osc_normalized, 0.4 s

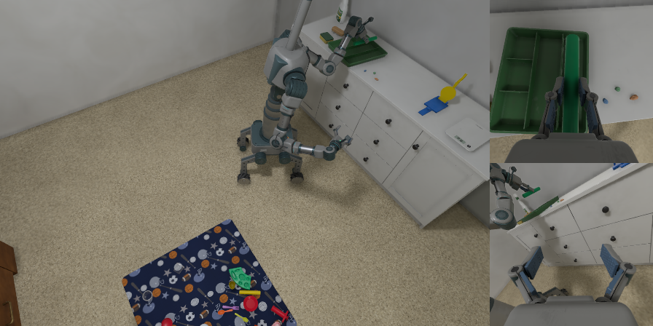R 398 -309 230, 62 78 -7, 69 -59 -43, 96. L 639 381 413, 62 25 -74, 38 -92 1, 25. Base. Camera -268 -1479 1608, 2 57 -82, 100 -3 1

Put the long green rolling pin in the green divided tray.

[0.000, 0.000, 0.000, 0.000, 0.000, 0.000, -1.00, 0.051, 0.011, -0.041, 0.000, 0.000, 0.000, 0.99, 0.000, 0.000, 0.000]
